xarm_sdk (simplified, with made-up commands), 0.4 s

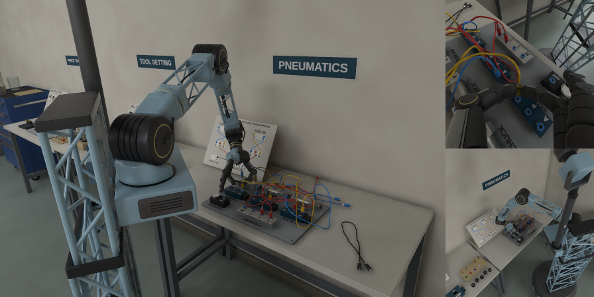R 464 402 87, -12 -73 -67, -98 17 -1, 5, tips 0 -17 159, 30 94 177, 0 11 161, -30 94 177. Camera 58 -880 795, 23 90 -37, 96 -27 -6
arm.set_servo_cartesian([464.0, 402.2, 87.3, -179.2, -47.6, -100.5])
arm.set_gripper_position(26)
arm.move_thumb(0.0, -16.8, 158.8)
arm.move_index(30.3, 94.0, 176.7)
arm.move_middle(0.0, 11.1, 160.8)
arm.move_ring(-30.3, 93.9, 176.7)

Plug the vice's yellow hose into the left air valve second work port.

arm.set_servo_cartesian([465.3, 407.6, 72.7, -179.2, -47.7, -100.5])
arm.set_gripper_position(0)
arm.move_thumb(0.0, -8.8, 153.8)
arm.move_index(30.3, 94.1, 176.6)
arm.move_middle(0.0, -0.9, 153.7)
arm.move_ring(-30.3, 94.0, 176.6)
